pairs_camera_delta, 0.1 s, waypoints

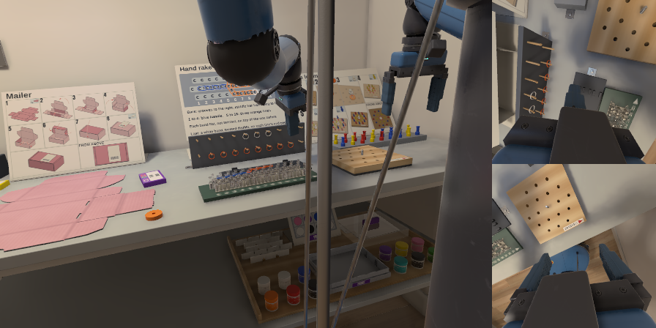R 380 -131 639, 9 91 42, 100 -7 -4, 94. L 137 -97 799, 19 79 58, 30 52 -80, 0. Base. Camera 250, -8 -96 -28

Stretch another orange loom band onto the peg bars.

R: position x=+1 y=+0 z=+0 rotation rx=+0.0 ry=+0.0 rz=+0.1 | L: position x=+33 y=-16 z=+51 rotation rx=+2.6 ry=-6.2 rz=+12.7 grip=+12 | base forward=+0 left=+0 turn_left=+0.0
